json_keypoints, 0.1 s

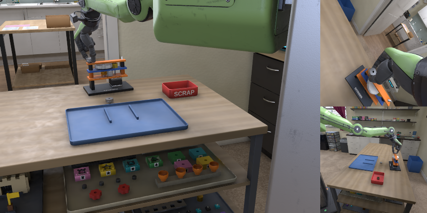R 714 -399 988, -16 -16 -97, 96 -24 -12, 11, tips 14 29 124, 15 66 125, 7 44 63, -10 42 56. Base. Camera -135 445 1245, 51 -78 -36, -84 -54 -1
{"arm": {"points": [733.1, -379.6, 1104.7, 698.9, -394.9, 989.6, 729.3, -402.3, 985.9], "thumb": [13.8, 28.5, 124.2], "index": [14.8, 65.7, 125.4], "middle": [6.9, 44.3, 63.1], "ring": [-9.9, 42.4, 56.1]}, "base": [0.0, 0.0, 0.000]}

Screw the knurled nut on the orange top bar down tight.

{"arm": {"points": [723.8, -409.2, 1107.4, 704.8, -394.2, 989.4, 721.1, -405.5, 987.1], "thumb": [16.8, 39.5, 121.2], "index": [16.8, 53.7, 122.4], "middle": [6.9, 44.4, 63.0], "ring": [-9.9, 43.5, 55.7]}, "base": [-0.1, 0.0, 0.000]}
